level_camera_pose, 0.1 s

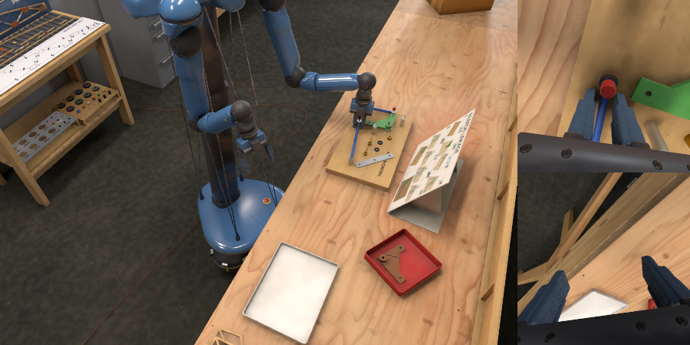R -36 1117 1052, 25 94 -25, 87 -11 49, 94. L 406 1243 1396, -2 100 -6, 96 0 -29, 24. Base. Camera 1286, -3 74 67, 100 3 0
R491779513525594475587489549094 L601811599498600494596500471024 B500500500

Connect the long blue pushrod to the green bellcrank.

L601811599498600494596500471000
